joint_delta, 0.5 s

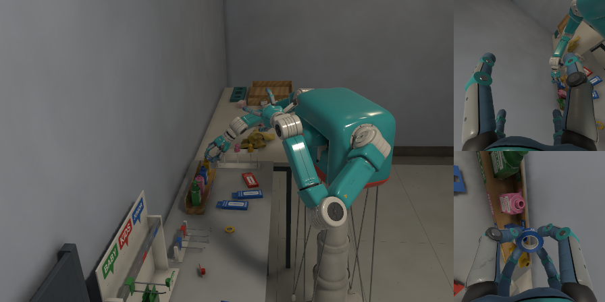R joints 10 63 -20 123 26 -74 115, 463 -421 1025, 65 -18 -73, 20 -89 40, 38, tips 0 -25 123, 26 0 122, 0 26 123, -25 0 123. L joints 52 41 -7 125 -74 58 -110, 350 71 1418, 3 -100 -7, -97 -1 -22, 126, tips 0 73 123, 73 0 123, 0 -73 123, -73 0 123. Torso joints 588. Base. Camera 825 1450 1956, -21 -88 -43, -97 26 -5

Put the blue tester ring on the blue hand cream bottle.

R704546437199875404117485t500503500i497500499m501495498r505499498 L502499497500497498502500 B497500496
